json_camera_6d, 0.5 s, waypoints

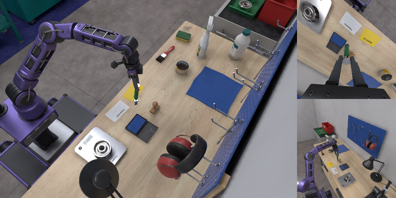R -55 -59 1154, 11 64 76, 8 -77 63, 25. Camera 1174, 3 -54 -84
{"arm": {"position": [-0.055, -0.059, 1.154], "rotation": [-0.990, 0.007, 0.140, 0.084, -0.769, 0.633], "gripper": 0.025}}

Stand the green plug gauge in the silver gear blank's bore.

{"arm": {"position": [-0.166, 0.076, 1.071], "rotation": [-0.922, -0.221, 0.316, 0.386, -0.563, 0.731], "gripper": 0.000}}
